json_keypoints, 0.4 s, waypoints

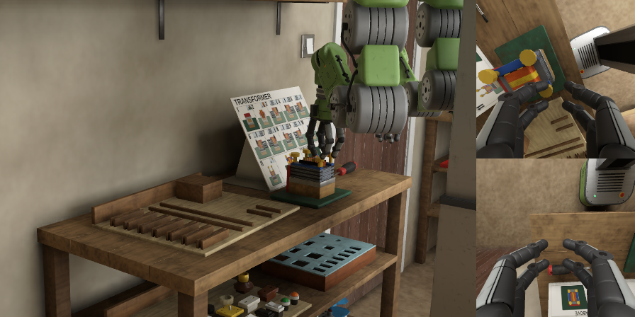R 332 -504 135, 0 0 -100, 0 100 0, 22, tips 18 -19 147, 18 19 147, -18 19 147, -18 -19 146. L 352 -118 147, 0 0 -100, -91 42 0, 23, tips 19 20 146, 18 -19 146, -18 -19 147, -18 19 147. Base. Camera -513 1476 536, 57 -79 -22, -81 -59 2
{"right": {"points": [332.3, -504.3, 254.8, 332.1, -525.5, 134.8, 332.2, -483.2, 134.8], "thumb": [18.3, -19.1, 146.7], "index": [18.4, 19.2, 146.5], "middle": [-18.4, 19.0, 146.9], "ring": [-18.4, -18.8, 146.4]}, "left": {"points": [351.6, -118.1, 266.9, 332.5, -108.7, 146.9, 371.4, -126.9, 146.9], "thumb": [18.6, 19.9, 146.4], "index": [18.4, -19.0, 146.5], "middle": [-18.4, -19.1, 146.8], "ring": [-18.4, 19.1, 146.6]}, "base": [0.0, 0.0, 0.000]}

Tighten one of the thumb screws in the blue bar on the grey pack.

{"right": {"points": [332.1, -504.3, 254.8, 331.9, -525.7, 134.8, 332.0, -483.1, 134.8], "thumb": [18.3, -19.9, 146.3], "index": [18.4, 19.5, 146.6], "middle": [-18.4, 19.1, 146.6], "ring": [-18.4, -18.9, 147.0]}, "left": {"points": [352.8, -116.6, 267.3, 333.6, -126.3, 147.3, 371.9, -106.6, 147.3], "thumb": [18.6, 19.4, 146.4], "index": [18.4, -19.1, 146.6], "middle": [-18.4, -18.9, 146.8], "ring": [-18.4, 18.9, 146.7]}, "base": [0.0, -0.2, 0.000]}
